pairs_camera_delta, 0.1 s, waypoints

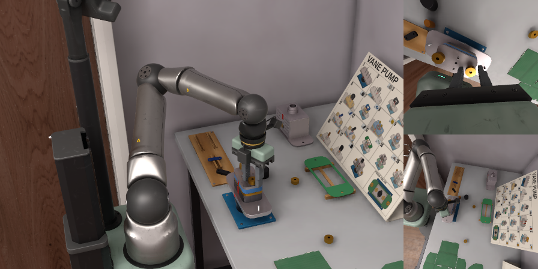R 140 123 1655, 5 84 54, 71 35 -61, 34. Base. Camera 1993, -5 -84 -54

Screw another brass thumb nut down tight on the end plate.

position x=+0 y=+0 z=+0 rotation rx=-0.5 ry=-9.7 rz=-6.2 | base forward=+0 left=-1 turn_left=+0.0
